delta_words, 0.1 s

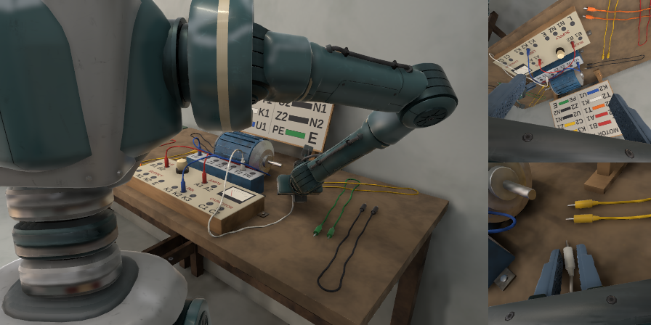R 140 439 888, -2 57 82, 100 0 3, 20. L -402 55 866, 43 85 30, -15 -26 95, 110. Base. Camera 456, 0 37 93, 100 0 0

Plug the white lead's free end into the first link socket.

R down 4 near 1 L right 0 B500500500
